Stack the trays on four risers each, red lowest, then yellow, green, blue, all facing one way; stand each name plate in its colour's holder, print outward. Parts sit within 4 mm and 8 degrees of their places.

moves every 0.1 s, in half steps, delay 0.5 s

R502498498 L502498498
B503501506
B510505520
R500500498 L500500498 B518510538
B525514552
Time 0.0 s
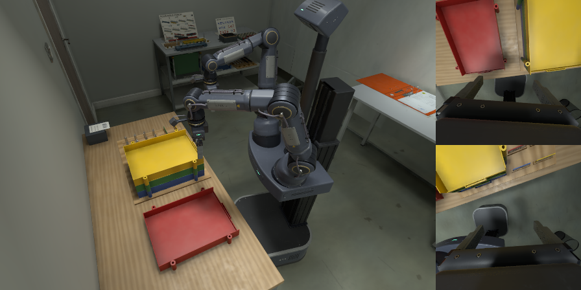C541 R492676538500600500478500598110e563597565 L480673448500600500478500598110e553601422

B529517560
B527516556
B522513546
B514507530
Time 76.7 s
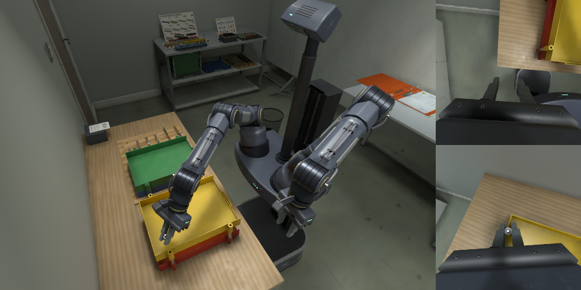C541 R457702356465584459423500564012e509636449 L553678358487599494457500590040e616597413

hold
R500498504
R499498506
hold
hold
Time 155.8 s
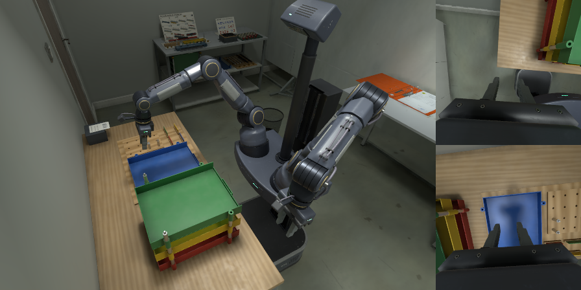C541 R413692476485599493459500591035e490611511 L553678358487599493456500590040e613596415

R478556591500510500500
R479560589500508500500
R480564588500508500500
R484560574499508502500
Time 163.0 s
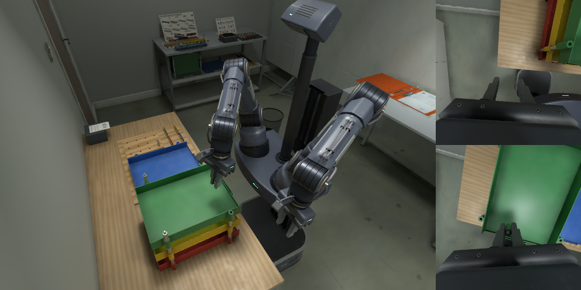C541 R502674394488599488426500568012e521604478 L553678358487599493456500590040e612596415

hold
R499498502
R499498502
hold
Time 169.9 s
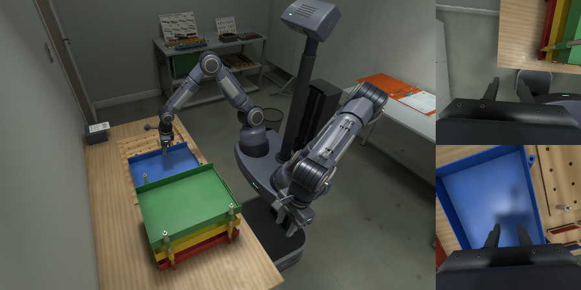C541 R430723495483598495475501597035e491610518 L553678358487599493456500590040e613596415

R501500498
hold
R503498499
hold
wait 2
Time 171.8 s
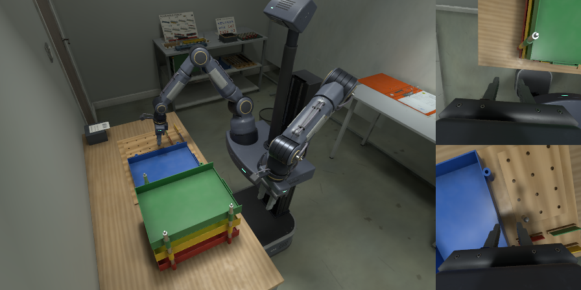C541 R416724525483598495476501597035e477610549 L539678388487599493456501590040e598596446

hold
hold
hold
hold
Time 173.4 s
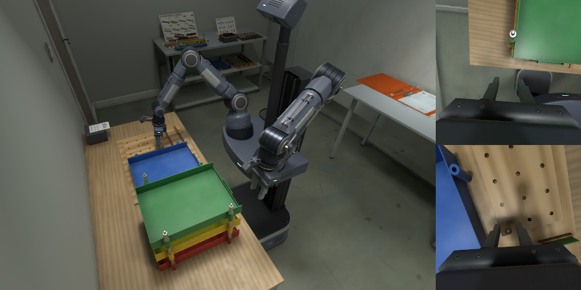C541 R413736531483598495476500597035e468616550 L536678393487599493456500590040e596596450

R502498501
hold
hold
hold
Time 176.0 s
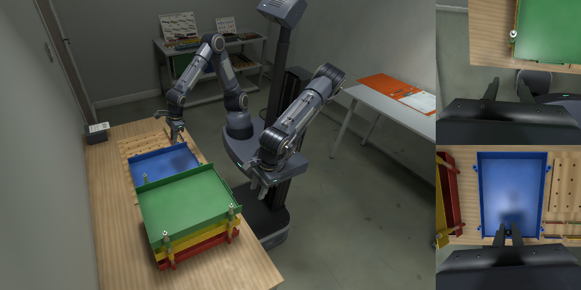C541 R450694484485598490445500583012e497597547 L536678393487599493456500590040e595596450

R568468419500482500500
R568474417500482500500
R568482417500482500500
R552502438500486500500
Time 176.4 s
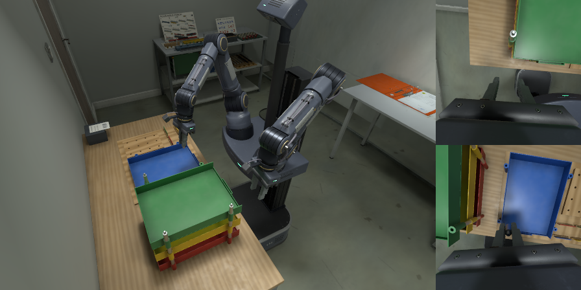C541 R464685467487598488434500575012e500597540 L536678393487599493456500590040e595596450

R533518460497492501500
R517516481497496501500
R506506496
hold
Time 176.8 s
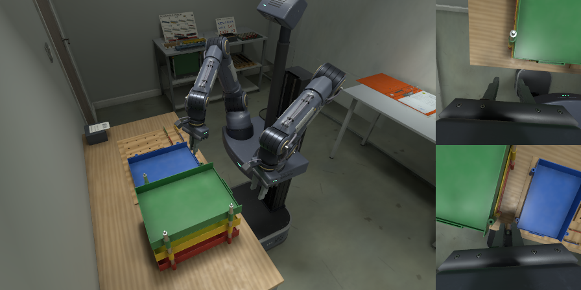C541 R478680449488599487425500566012e502598529 L536678393487599493456500590040e595596450

hold
hold
hold
R499498506
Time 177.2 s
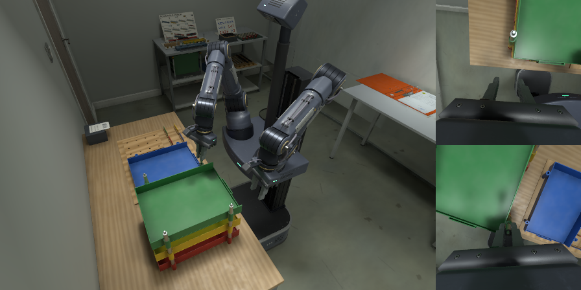C541 R483683443488598486422500563012e503600524 L536678393487599493456500590040e595596450

hold
hold
hold
hold
R502500501
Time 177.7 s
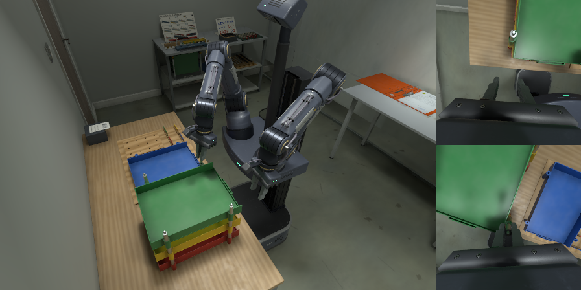C541 R483683443488598486422500563012e503600525 L536678393487599493456500590040e595596450

R503502499
R502506501
R501510503
R499512502
R501510503
R501510503
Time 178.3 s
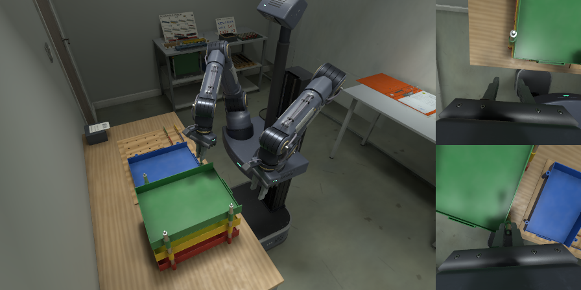C541 R483683443488598486422500563012e503600524 L536678393487599493456500590040e595596450

R501510503
R501508503
R501504503
hold
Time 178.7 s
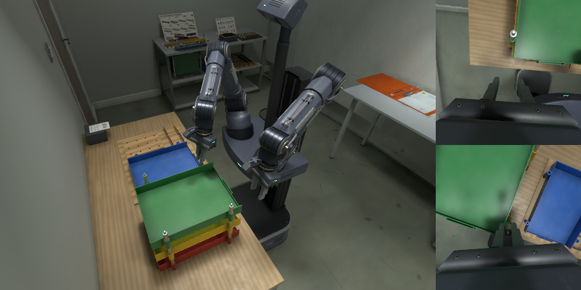C541 R483686443488598486422500563012e502600523 L536678393487599493456500590040e595596450

hold
R501500503500500500527
hold
hold
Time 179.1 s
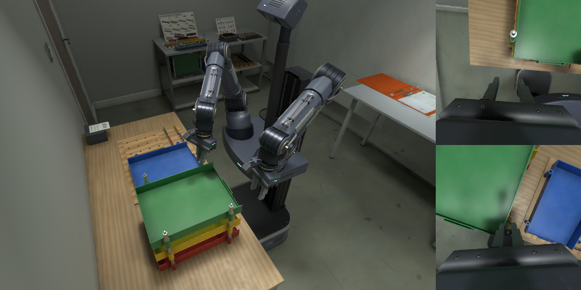C541 R483687443488598486422500563012e502600523 L536678393487599493456500590040e595596450

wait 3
R501492503 L498494505
R501470503 L487476514
R500446504 L471458526
R497432512 L446452546
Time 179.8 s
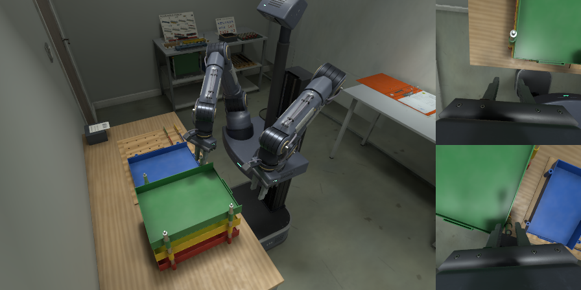C541 R483688443489598486422500563040e502600523 L536678393487599493456500590040e595596450

R486438522500504500500 L425458563
R467466544501508498500 L416472569
R448494566501512498500 L412482572
R439518580501512498500 L413490570
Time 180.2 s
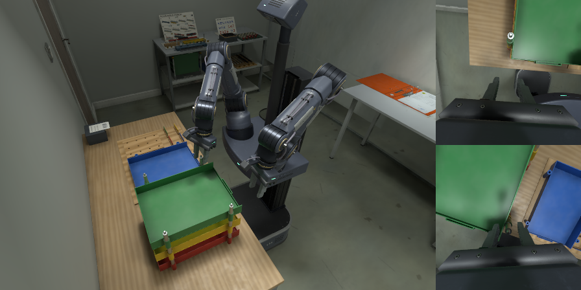C541 R483682443488598486422500563039e503600525 L533674395487599493456500590040e596596450

R436532583500514500500 L412496574
R437542581500514500500 L412506574
R439546580500514500500 L412512572
R439550580503514499500 L413518570
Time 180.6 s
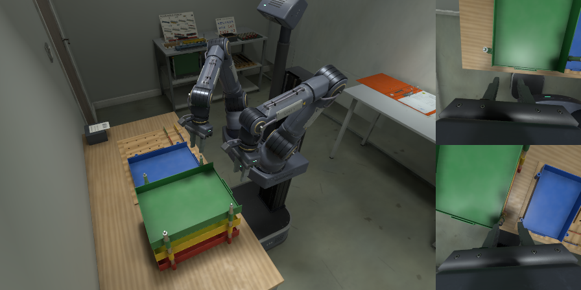C541 R476674451489599487426500567039e502598533 L516668408488599493456501590040e593596444

R442550575503512499500 L417522568
R445552574500512500500 L418530568
R444554576500512500500 L419538567
R445556574500512500500 L423548564
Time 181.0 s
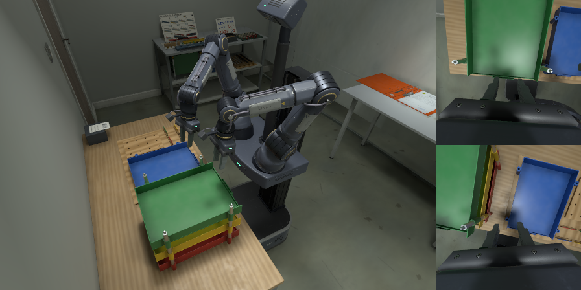C541 R462683468488599488433501574039e499597542 L497669423488599493456501590040e581597432

R445558572501512498500 L427554559
R445560572503514499500 L431564556
R446560570502512501500 L435572552
R447562568500512500500 L444582545e408542504
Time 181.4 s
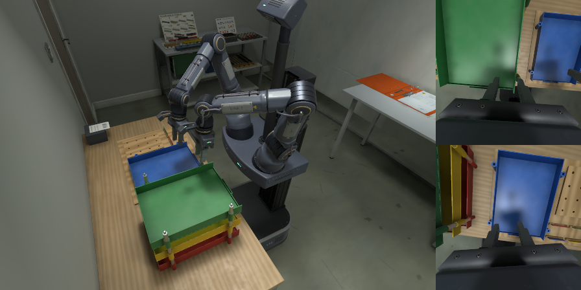C541 R450694484488599490440501580039e495598546 L479675438488599493456501590040e560601423

R448564566500512500500 L451588539e416544506
R449568565500512500500 L458596534e422546508
R456568559502510501500 L466600526e431546512
R466562546502508501500 L478604521e438548511
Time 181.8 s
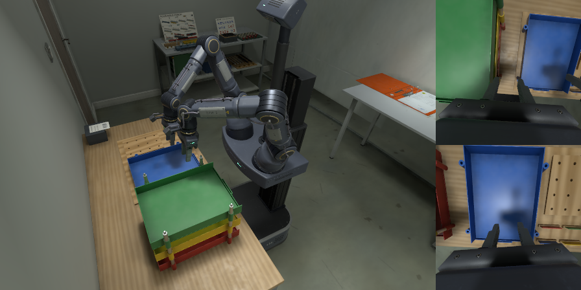C541 R437707499488599492447500585039e489601547 L463689449488599493456501590040e539608423

R480548528 L486602511e446546508
R492524512500502500500 L493588506e455540506
R499506502 L499562502e470530504
L502532501
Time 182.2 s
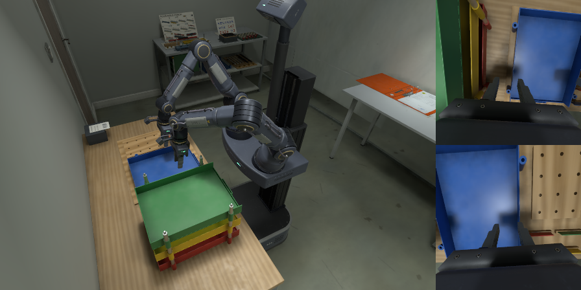C541 R426722512488599493454500589039e479607547 L454709457488599493456501590040e522617425

L503510499
hold
hold
hold
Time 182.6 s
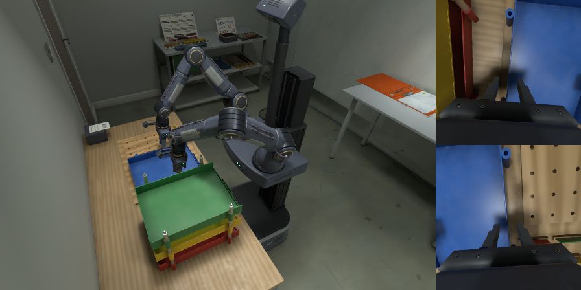C541 R423729516488599494456500590039e474610546 L451728459488599493456501590040e512625426

hold
R503498497 L502496501
hold
R503498497
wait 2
R500500500 L499500497
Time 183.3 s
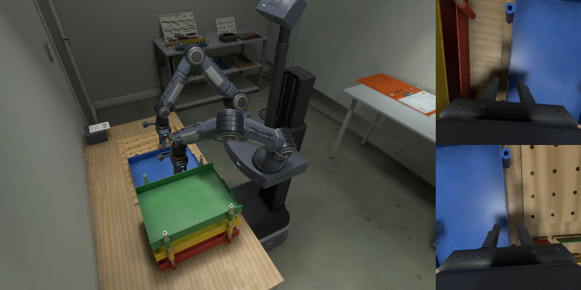C541 R423729516488599494456500590039e474610546 L451729459487599493456501590040e512626426

R487508494 L488508492
R475518487 L477520487
R467530481 L468530483
R463534481 L464532482
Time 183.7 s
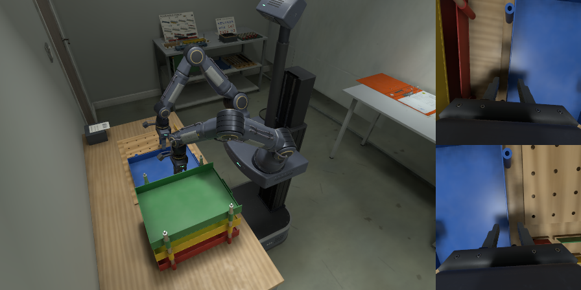C541 R424729515488599494456500590039e474610546 L451729459487599493456500590040e512626426

R469534486 L470532484
R479530488499500502500 L480530491
R490518493 L491518496
hold
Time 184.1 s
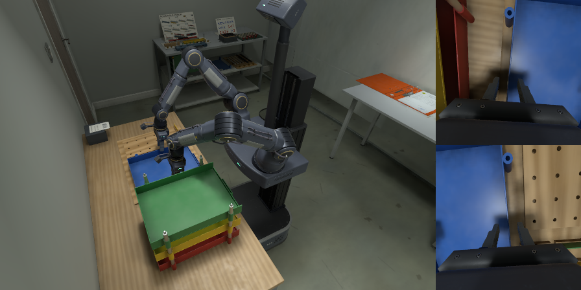C541 R419733513488599494456500590039e470615543 L447733456488599493456501590040e509630426

L503498499
hold
R502498501500500500460 L503498499500500500460
hold
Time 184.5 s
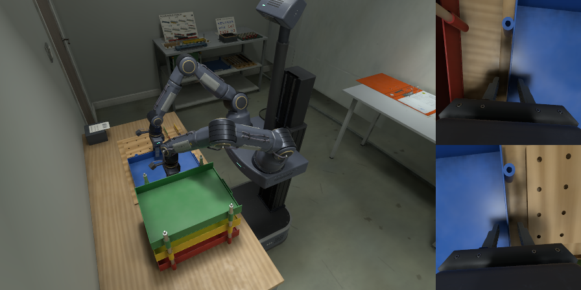C541 R414739510488599494456500590039e464620540 L442739454488599493456501590040e505636426

hold
hold
hold
hold
hold
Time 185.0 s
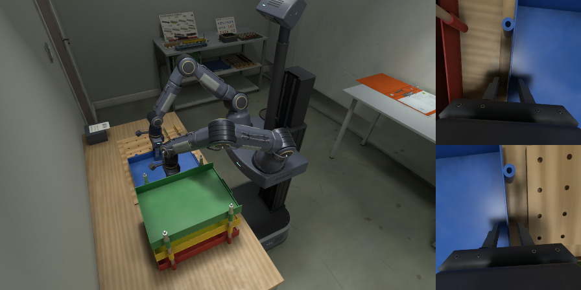C541 R414739511487599494456500590038e464620540 L442739454487599493457501590040e505636426

hold
hold
hold
R503496499 L503496499
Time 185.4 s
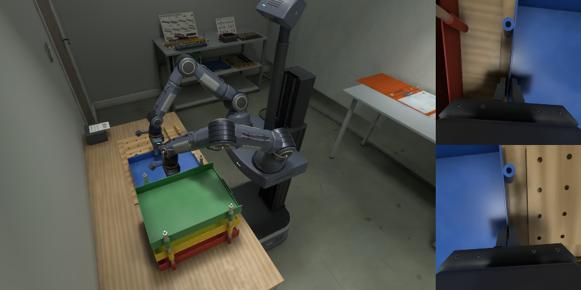C541 R414739511487599494456500590003e464620540 L442739454487599493457500590003e505636426

R503480499 L503480499
R502458501 L503460499
R502430501 L502432501
R502410501 L502410501e527466493
R503394499 L503394499
R503390499 L503390499
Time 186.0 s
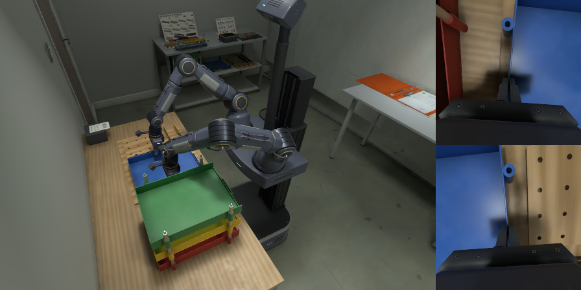C541 R414738510488599494456500590003e465620540 L442738454487599494457500590003e506635426

R504390495 L504392495
R506392492 L506392492
R511392485 L511394485
R516394479 L516394479e538472493
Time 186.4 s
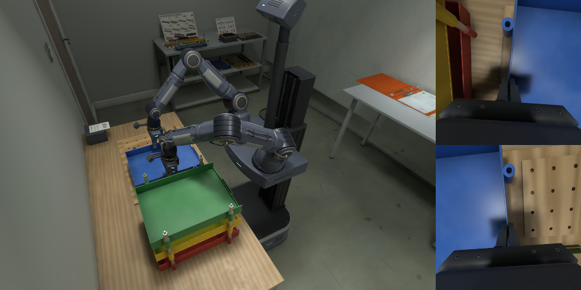C541 R414721511487599494456500590003e473611545 L442721454487599493456500590003e512627425

R523396469 L522396471
R529400460 L529402460
R534406449 L533408451
R540416441 L539418443
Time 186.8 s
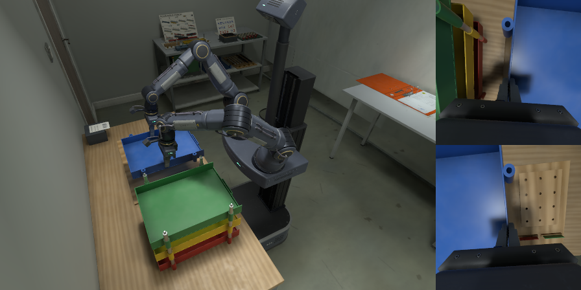C541 R415698509488599494456500590003e482604549 L443698452487599494457500590003e520619426

R547426431 L546426433
R552436425 L552436425
R556450420 L556450420
R559462415 L558460416
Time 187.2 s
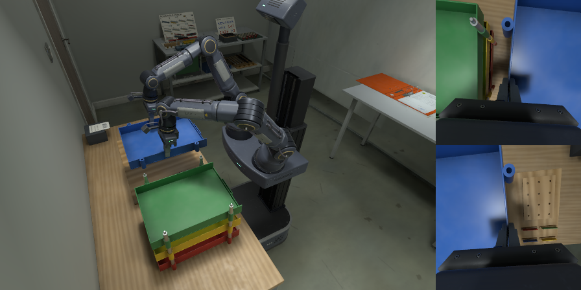C541 R420677501487599494456500590003e489601550 L448678445487599494457500590003e530612423

R559474413 L559474415e559490481
R562482412 L559482413
R563494410 L562494412
R562502412 L561502414
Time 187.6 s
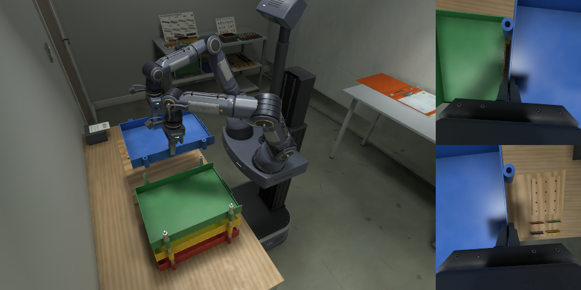C541 R431664486487599494457500590003e493599545 L458664429487599494457500590003e544607420

R560512411 L559512413
R559518413 L559520413
R555528422 L555528422
R548534432499500502500 L548534432
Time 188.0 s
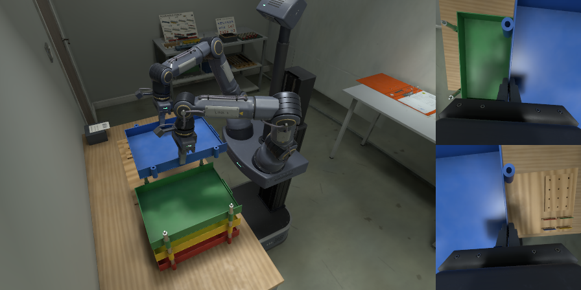C541 R443660467488599494457500590003e494600536 L471660410487599494457500590003e557605417

R535536452 L533538451
R522534471 L521534472
R509520491 L509520491
hold
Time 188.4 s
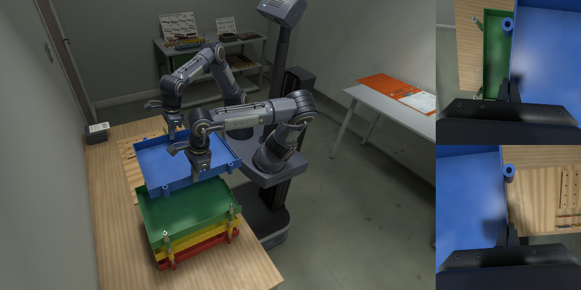C541 R456665448488599494457500590003e496602523 L483665392487599493457500590003e567603417

hold
R501496503 L501498503
hold
hold
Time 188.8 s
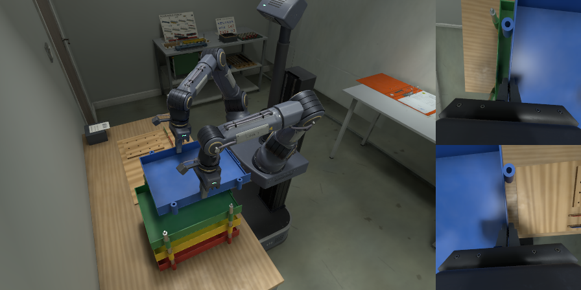C541 R461672441488599494457501590003e497605517 L488671384487599493457501590003e569604417

L500498504
R500496504
hold
R500496504 L502498505
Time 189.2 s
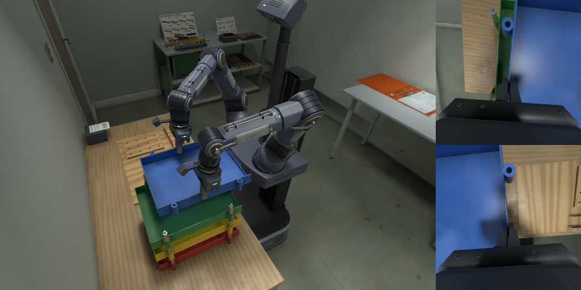C541 R461672441488599494457500590003e497605517 L488672384487599493457500590003e569604417

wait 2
R491498485 L493498486
R483498466 L483498466
R476500452 L476500452
R473500448 L473500448
R477504454 L477502454e467530465
R482508468 L482506468
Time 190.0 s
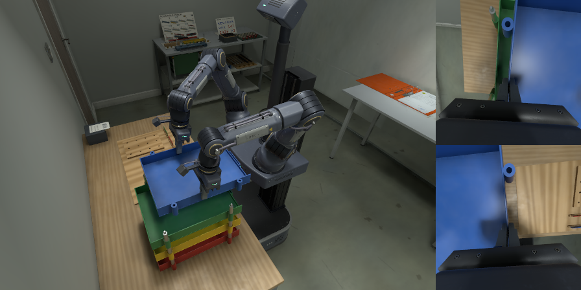C541 R460672441488599494457500590003e496605516 L488672384487599494457500590003e568604416

R492506483 L492506483
R497502497 L499502497
R501498503
L503498503
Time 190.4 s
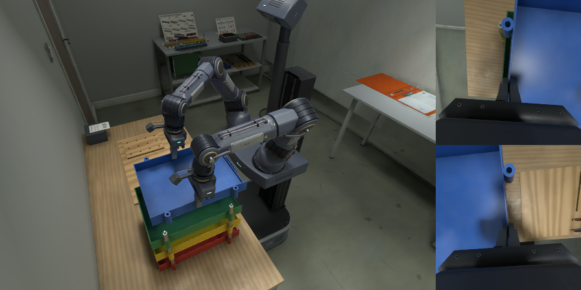C541 R455672430488599494457500590003e493614505 L483672373487599494457500590003e561609409

hold
L501498503
hold
R501498503 L501498503
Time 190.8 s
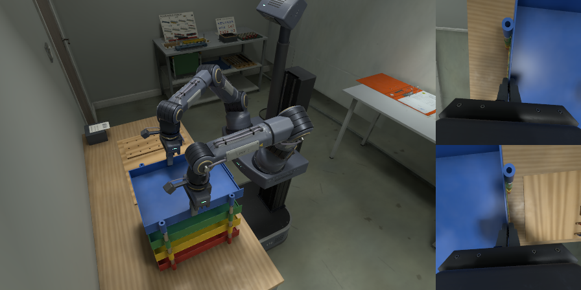C541 R453674427488599494457500590003e492616502 L481674370487599493457500590003e560611408

R503500503 L501500503
R503502503 L501502503
R501500503499500502500 L503502503
R501500503 L503502503
R501500503
R501500503
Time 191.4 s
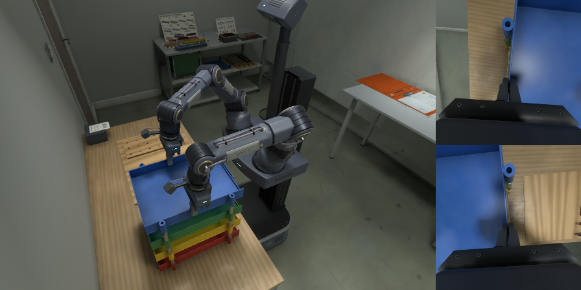C541 R453674427488599494457500590003e492616502 L481674370487599493457500590003e560611407

hold
hold
L500498504502500496500
hold
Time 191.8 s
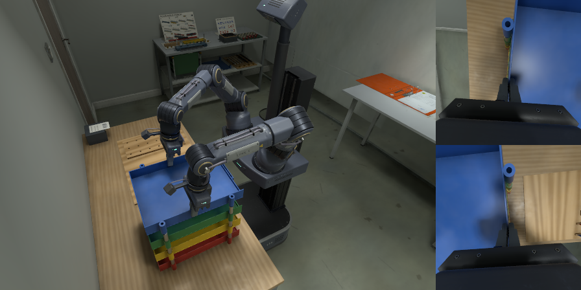C541 R453675427487599494457500590003e492616502 L481675370486599494457500590003e560611407

hold
R501496503 L503496503
R501496503498500504500
R501500503 L505500504499498497500
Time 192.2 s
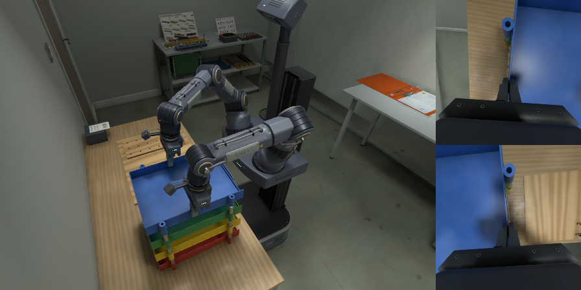C541 R453675427488599494457500590003e492616502 L481676370487599493457500590003e559611407

R501502503498498504500 L505502504
R501502503 L505504504501498498500
R501502503 L503504503
R501502503498500504500
